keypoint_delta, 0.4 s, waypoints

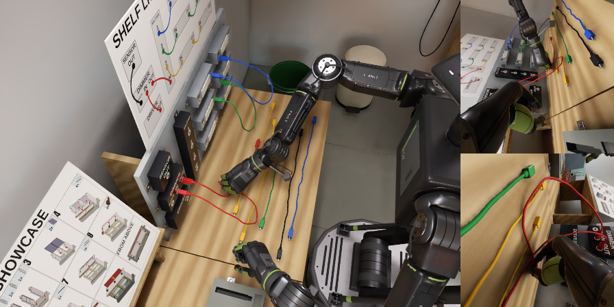R -65 1053 655, -61 71 36, -49 1 -87, 0, tips 15 37 124, 16 58 126, 7 44 67, -9 40 59, -21 40 54. L -25 950 351, -68 71 17, 1 24 -97, 8, tips 15 -31 125, 15 -63 125, 6 -43 75, -10 -40 66, -22 -39 60. Base. Camera 1066, -4 80 60, 100 5 0

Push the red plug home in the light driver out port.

R506484499499501500499501500t503523490i505474488m500500496r499502496l500501497 L500500500499501496499499505t500500500i500499500m500500499r500500500l500500500
